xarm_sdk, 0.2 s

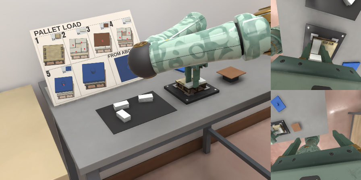R 425 -181 345, 0 0 -100, 0 -100 0, 110. L 402 219 54, 0 0 -100, 100 -2 0, 33. Camera -325 794 539, 79 -37 -48, -47 -88 -9
right.set_servo_cartesian([425.2, -181.0, 345.2, -180.0, 0.1, 0.0])
right.set_gripper_position(850)
left.set_servo_cartesian([401.5, 219.3, 54.1, 179.9, 0.0, 88.9])
left.set_gripper_position(254)

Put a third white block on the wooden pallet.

right.set_servo_cartesian([425.1, -180.9, 345.3, -180.0, 0.0, 0.0])
left.set_servo_cartesian([402.3, 220.7, 65.6, 179.9, 0.0, 89.0])
